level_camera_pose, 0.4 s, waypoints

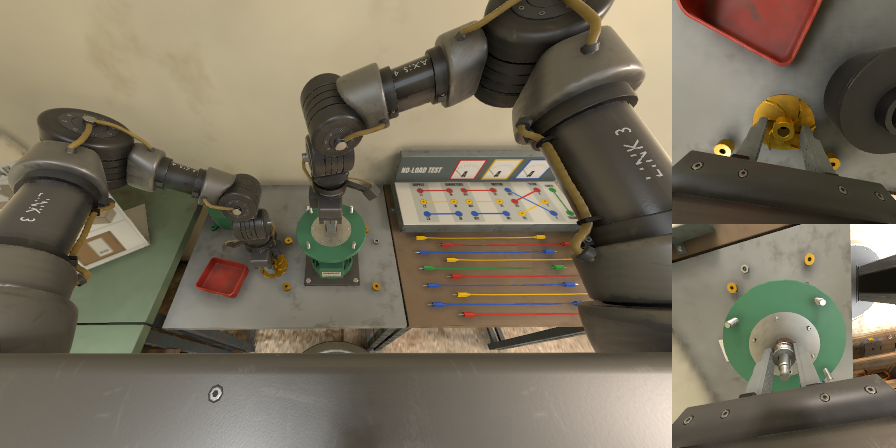R -12 455 322, 0 100 0, 0 0 -100, 28. L -199 645 304, 0 100 0, -1 0 100, 45. Base. Head 0 55. Camera 667, 0 82 57, 100 0 0
R497614330500600500500500400028 L450661326500600500499500600045 B500500500 E500500

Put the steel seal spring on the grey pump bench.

R497609331500600500500500400000 L450657326500600500499500600045
